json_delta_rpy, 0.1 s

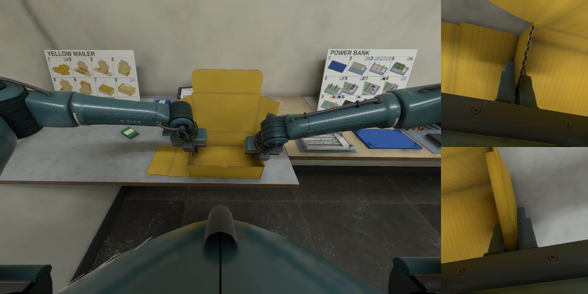R 476 -135 22, 45 -2 -89, -3 -100 0, 10. L 495 100 26, 33 -1 -95, -3 -100 0, 2. Base. Head 0 46. Camera 106 0 439, 70 0 -71, 0 -100 0

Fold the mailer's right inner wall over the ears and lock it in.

{"right": {"position": {"x": 0.0, "y": 0.1, "z": -0.7}, "grip": 0.07}, "left": {"grip": 0.00}}
